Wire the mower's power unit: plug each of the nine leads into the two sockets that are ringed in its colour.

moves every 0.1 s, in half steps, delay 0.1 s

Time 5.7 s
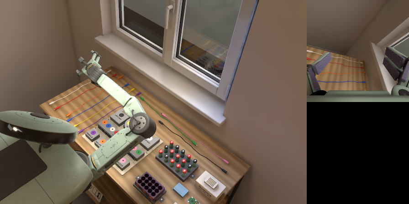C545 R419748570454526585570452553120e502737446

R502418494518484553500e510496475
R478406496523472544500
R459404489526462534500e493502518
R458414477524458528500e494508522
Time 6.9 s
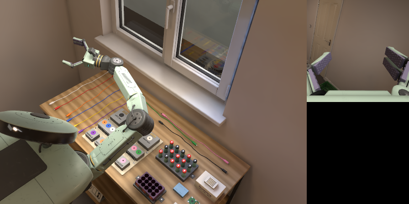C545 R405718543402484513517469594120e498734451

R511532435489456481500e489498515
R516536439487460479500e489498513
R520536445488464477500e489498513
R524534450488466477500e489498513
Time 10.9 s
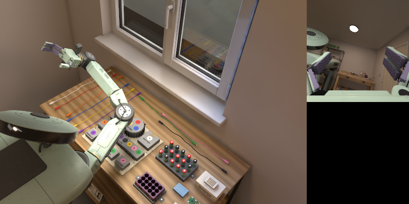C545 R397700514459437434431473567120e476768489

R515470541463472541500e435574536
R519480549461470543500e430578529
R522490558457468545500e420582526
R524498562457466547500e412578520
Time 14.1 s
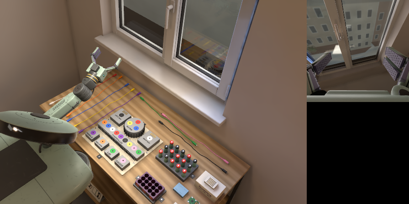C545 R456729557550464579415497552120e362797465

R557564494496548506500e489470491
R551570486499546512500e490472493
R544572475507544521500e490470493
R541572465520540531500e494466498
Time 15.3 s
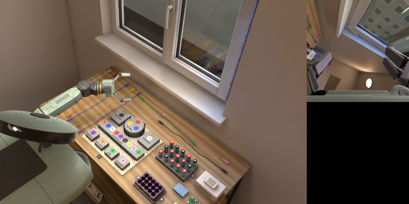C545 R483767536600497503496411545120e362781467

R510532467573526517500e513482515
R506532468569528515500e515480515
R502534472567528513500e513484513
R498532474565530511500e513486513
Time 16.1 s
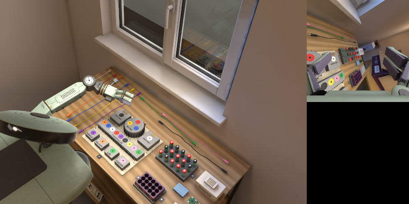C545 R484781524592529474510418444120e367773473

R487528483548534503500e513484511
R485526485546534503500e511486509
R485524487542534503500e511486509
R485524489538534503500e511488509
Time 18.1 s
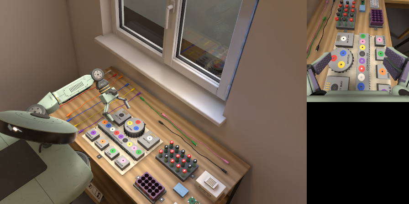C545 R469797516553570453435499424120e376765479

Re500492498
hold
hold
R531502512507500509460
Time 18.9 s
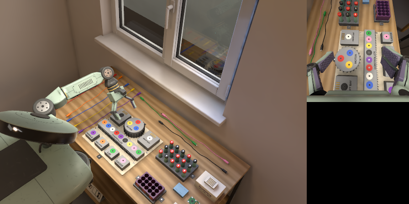C545 R483798522542582461432499426103e393756488

R615506548526498528460e634466540
R615510548528498528460e640486536
R613522548528498528460
R603544545526500526460
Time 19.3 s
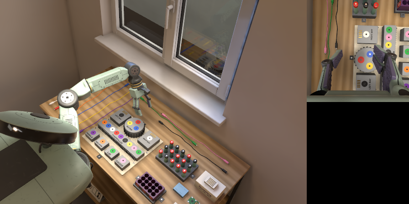C545 R504800532526593475433499426071e415752494

R591566541526500524466
R574590533523498522500
R560604524519498519500
R543604517515500515500
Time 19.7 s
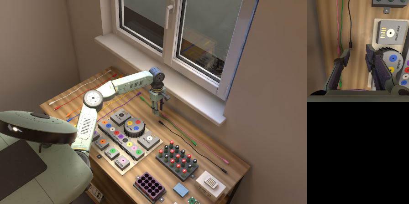C545 R525815541507600493433499426031e447757496

R529596512511500509500
R515574509508500505500
R506552504
R502526500
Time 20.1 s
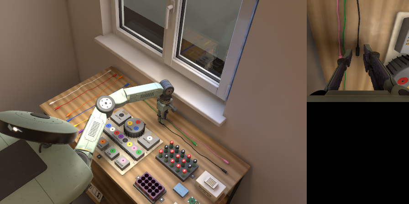C545 R531834543500600499433499426028e454765497

hold
hold
hold
R498510500500502500494
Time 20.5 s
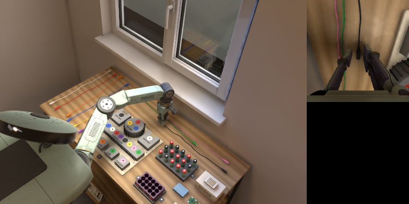C545 R531836543500600500433500426028e453765497

R496522500500504500500
R496526500500504500500
R498522500
R500514500
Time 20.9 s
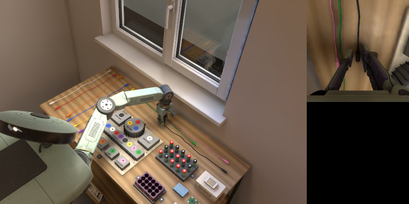C545 R530840543500600500431500428022e453767498

R500510500
hold
hold
hold
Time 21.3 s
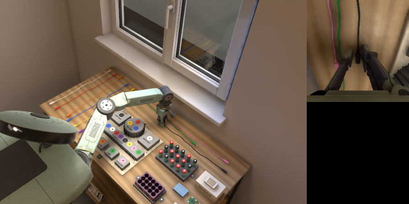C545 R530842543500600500431500427022e453768498

R500500500500500500487
hold
hold
hold
hold
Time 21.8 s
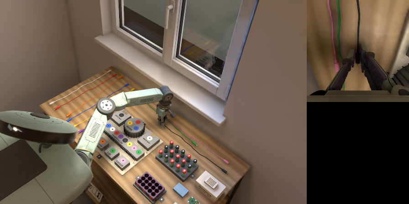C545 R530842543500600500431500427012e453768498

hold
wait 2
R498466496500498498500
R494430494498492496500
R480402495493480491500
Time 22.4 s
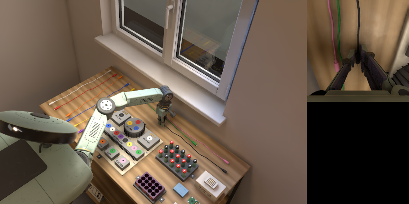C545 R530837542501600500432501427012e451764497

R464394499487468485500e444446496
R448392504485460481500
R437398506486454477500
R423412505486448473500e378470491
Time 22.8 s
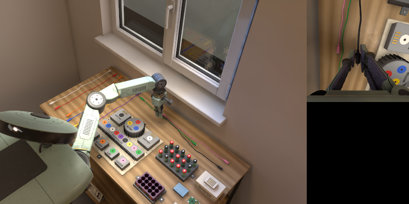C545 R523817542511599494448501414012e440755497

R411424506488444469500e355490486
R397446507492442465500
R387470506494440466500
R379488505499438464500
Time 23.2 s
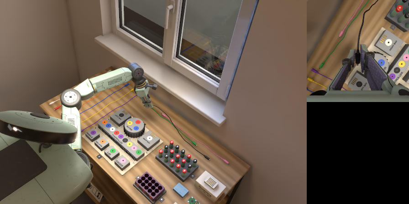C545 R505801543535593496486501401012e410751493

R379498503503438464500
R383504504507440464500
R385510504511438465500
R402522501516438467500e397514392
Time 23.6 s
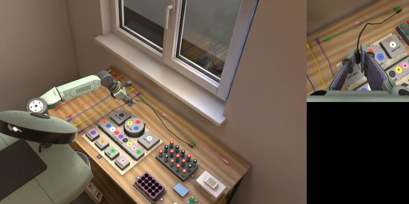C545 R476800544557579524538501407012e370752468

R420540500518440471500e420524410
R456568501514456479500e459522453
R483594507509472487500e486538497
R516588523504488494500e505556536
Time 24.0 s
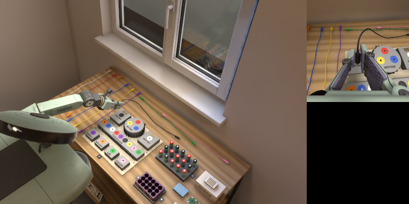C545 R462812545555563554570500428012e359758456

R537564541502496498500e526554560
R541536545
R533518536
R517504521
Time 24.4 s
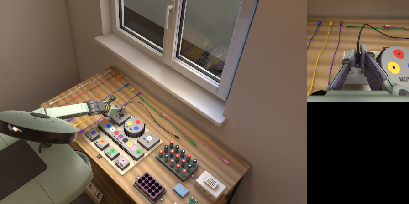C545 R469824552555561557572500431012e364766467

hold
hold
hold
R500506496
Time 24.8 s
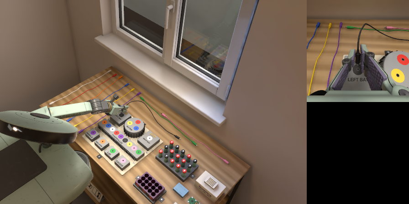C545 R470824554555562557572500431012e364767468

R498512494
R496514494
R494510496
R494506496
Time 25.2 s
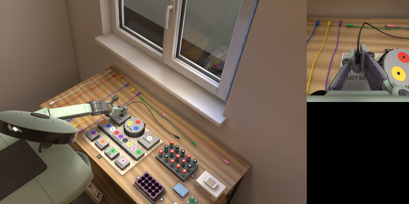C545 R470826553555562557572500431012e364769468

R494504496
R494502496
R494500496
R493498491
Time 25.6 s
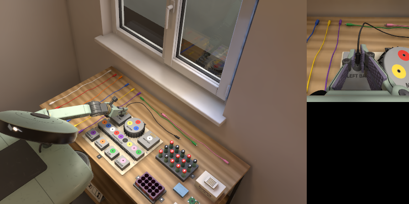C545 R469826552555561557572500431012e363769467

R491496489
R491498491
R491500491
R491500491
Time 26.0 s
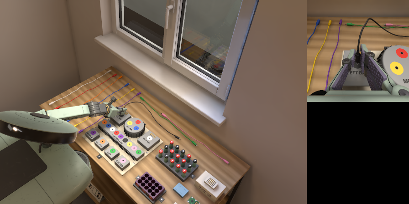C545 R468826550555561557572500431012e362769465

R491502491
R491502491
R491504491
hold
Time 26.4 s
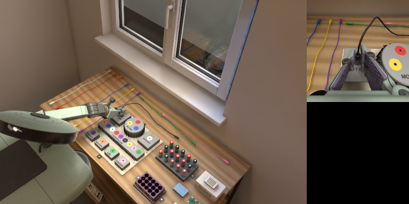C545 R466825548555561557572500431012e360769463

hold
hold
hold
hold
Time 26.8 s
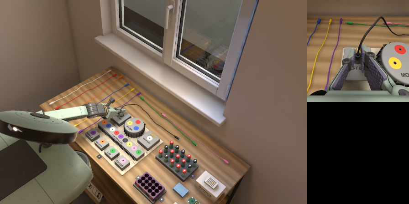C545 R466826548555561557572500431012e360769463

hold
R498504500498500502494
R498504500498500502494
R500504500498498500494
hold
R500506500500500502500
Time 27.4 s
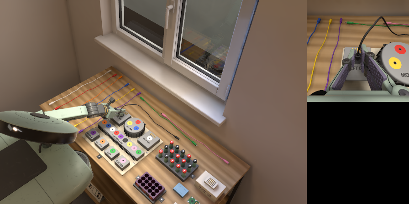C545 R466826548555561557572500431012e360769463

R500508500
R498510500
R498514500498500500500
R498516500e502502502
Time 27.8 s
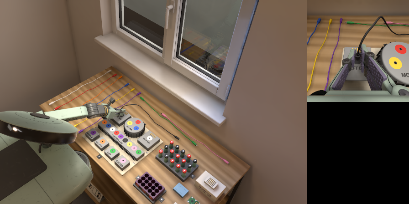C545 R466826548555561557572501431011e360769463

R500520500e502504504
R500520500e502504504
hold
R500512500
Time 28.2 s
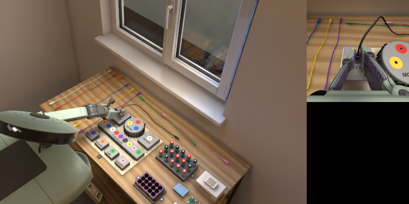C545 R466827548555560558572500431011e360770463

R500504500
R500500500
hold
hold
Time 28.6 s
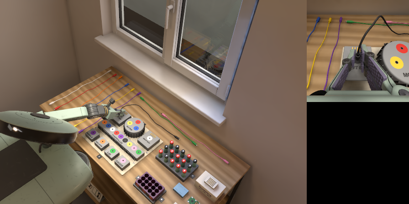C545 R466827548555561557572500431011e360769463

R500500500500500500511
hold
hold
hold
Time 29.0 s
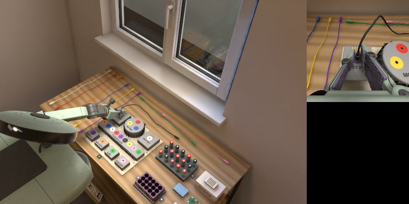C545 R466827548555561557572500431021e360769463

hold
hold
hold
R489478487500498500505
R478454472498496502500
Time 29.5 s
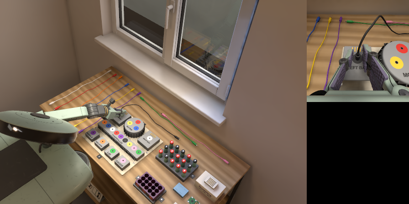C545 R466827548555561557572500431023e360769463

R478430466496490504500e493434463
R488418469494484506500e504424470
R508412472489476507500e519436493
R528414478487468509500e532468530
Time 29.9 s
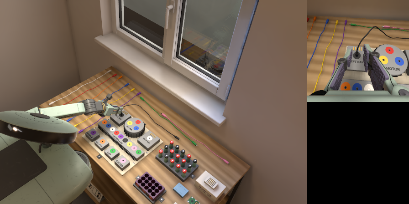C545 R462811541547565560579500438028e358757456

R554426480483462511500e555490572
R568444481481458509500e579500598
R570464481483462507500e590496593
R561478484488470505500e587494576
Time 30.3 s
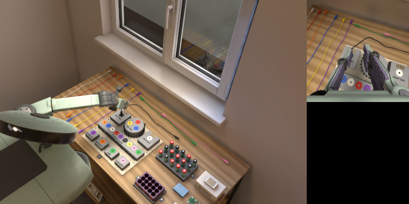C545 R473797537525575561593499462028e369753468

R537488491492482503500e555496544
R512496497e519498515
Re502500502
hold
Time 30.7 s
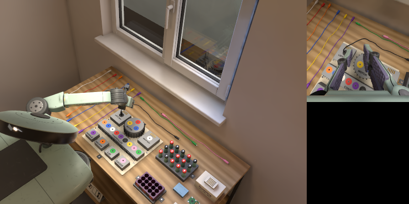C545 R479795535517579560596500473028e381752478

hold
hold
R530500494492486501500e546494529
R565500487484472503500e598500561
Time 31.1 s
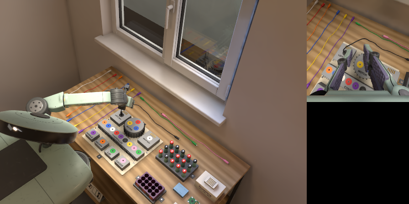C545 R479795535516579559597500474028e381752478

R596502481478460504500e637492570
R604502477474454502500
R610498474472450500500
R610500472472450498500
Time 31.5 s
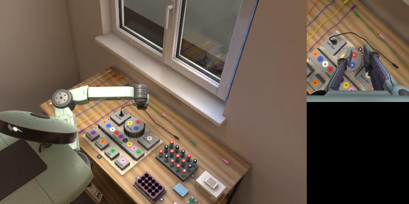C545 R500795531499589546600499504028e407750491

R612500472472452494500
R610504474474452492500
R604520477475452490500e619516496
R598540479477454486500
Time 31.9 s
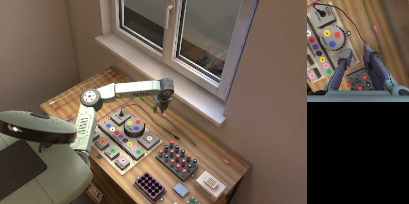C545 R524796525489596524591500540028e439750495

R581566482481458487500
R567586485485462487500
R557600488487466485500
R547604489489472485500
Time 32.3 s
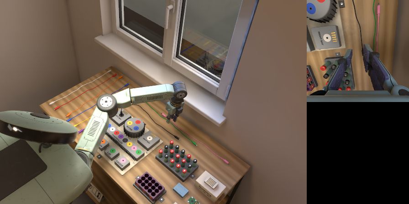C545 R541811521492599507575501567028e457758494

R535602490491478487500
R524586496495484492500
R514568497
R506548498500498496500
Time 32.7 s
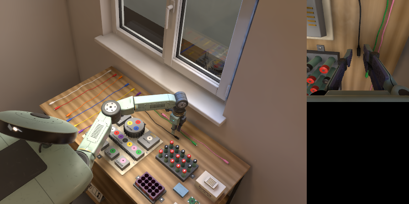C545 R548833519499600500563501577028e461772496

R502524500
hold
R500498500500500500500
hold
R500502500500500500494
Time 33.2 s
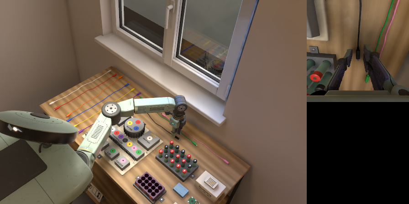C545 R548836519500600500563500578028e461774496

R500510500
R502520500
R502524500
R500524500
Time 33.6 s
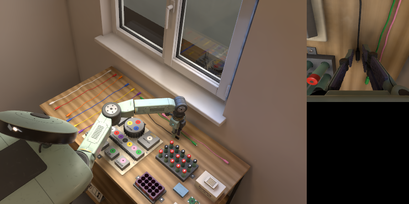C545 R548839519500600500563500578022e461775496

R500516500
R500510500
hold
hold
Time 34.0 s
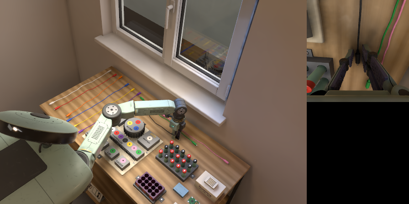C545 R548842519500600500563500578022e461777496

hold
R500500500500500500488
hold
hold
hold
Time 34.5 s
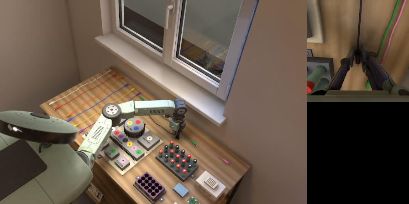C545 R548842519500600500563500578014e461777496

hold
hold
R494466504500504500500
R488432505502508502500
R482406503504514504500
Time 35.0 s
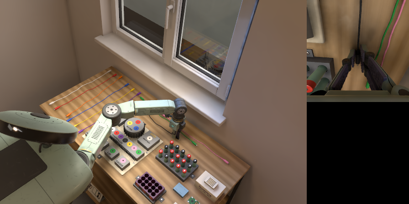C545 R548839520500600500564500577012e460775497

R478394498505524508500
R474386498509534511500
R470388494511538511500
R461392489515546511500
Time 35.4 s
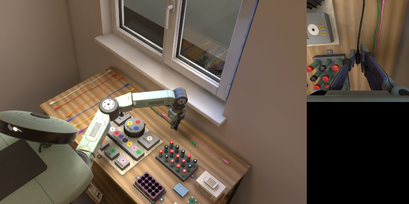C545 R543814519495600507578500562012e457759495

R449404486519552511500e450444494
R433432483521558510500
R419460480524562508500
R409482478526564506500
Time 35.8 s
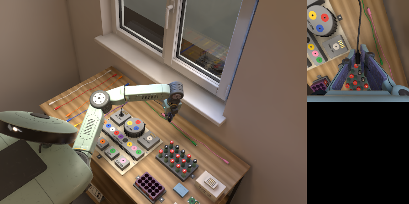C545 R533797517494597522595499532012e447750494

R406496473524564504500
R404502473524564500500
R402502475524564496500
R402502475521564491500e330552468
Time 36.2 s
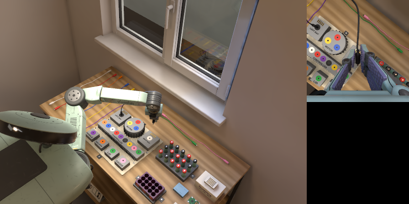C545 R512795511507591541599500483012e418747493

R398504475521566489500
R398504475521566487500
R400504475519566483500
R405512477515566481500
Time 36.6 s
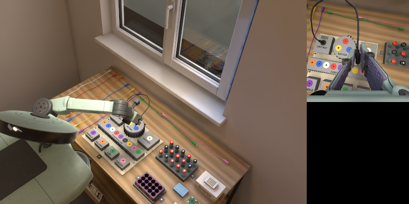C545 R491795506535582546579500439012e381761482

R419522482514564479500
R433544487512566477500
R450566492510562475500
R476592496505546480500
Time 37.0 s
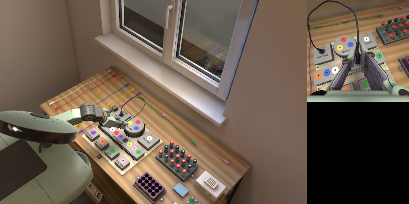C545 R471802501569567527537500407012e355807451

R500604500503528490500
R532586506500512498500
R555558510500502500500
R557532510
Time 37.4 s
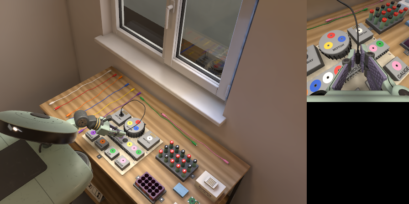C545 R474821502578561515519500402012e361824447

R543512509
R522502506
hold
hold
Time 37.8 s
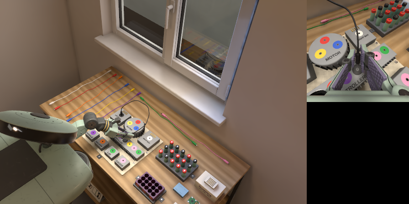C545 R482824503577561515519500402012e363823452

hold
hold
R496508500
R492514499
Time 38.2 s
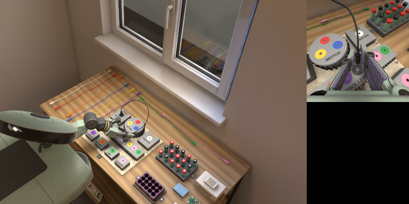C545 R482824503577561515519500402012e363823452

R492514499
R494510498
R494506498
R492506499
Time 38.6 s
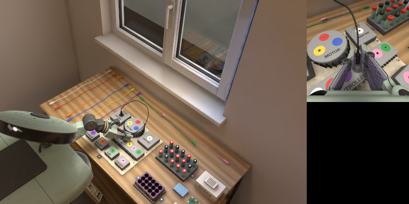C545 R480826503578561516520500402012e363825449

R492504499
R490500499
R486500499
R484500499
